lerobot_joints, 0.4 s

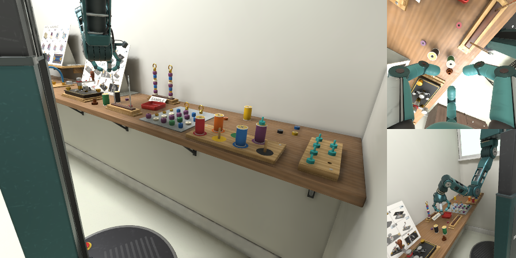R joints -92 30 95 -35 -101 -134, 125 472 162, 0 -1 -100, -85 -52 0, 48, tips 0 -33 137, 28 16 137, -28 16 137. Torso joints 715. Base. Camera 12 -619 278, 43 83 -36, 89 -46 3
{"j1.pos": -92.1, "j2.pos": 30.3, "j3.pos": 94.5, "j4.pos": -34.9, "j5.pos": -100.6, "j6.pos": -133.9, "grip.pos": 33, "thumb_x.pos": 0.0, "thumb_y.pos": -32.9, "thumb_z.pos": 137.2, "index_x.pos": 28.2, "index_y.pos": 16.3, "index_z.pos": 136.9, "middle_x.pos": -27.9, "middle_y.pos": 16.1, "middle_z.pos": 136.8, "t1.pos": 715.2, "forward.pos": 0.0, "left.pos": 0.0, "turn_left.pos": 0.0}

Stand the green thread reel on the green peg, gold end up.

{"j1.pos": -95.7, "j2.pos": 31.4, "j3.pos": 75.3, "j4.pos": -39.4, "j5.pos": -95.2, "j6.pos": -109.9, "grip.pos": 33, "thumb_x.pos": 0.0, "thumb_y.pos": -33.1, "thumb_z.pos": 137.1, "index_x.pos": 28.7, "index_y.pos": 15.9, "index_z.pos": 137.0, "middle_x.pos": -27.9, "middle_y.pos": 16.5, "middle_z.pos": 136.9, "t1.pos": 715.2, "forward.pos": 0.0, "left.pos": 0.0, "turn_left.pos": 0.0}
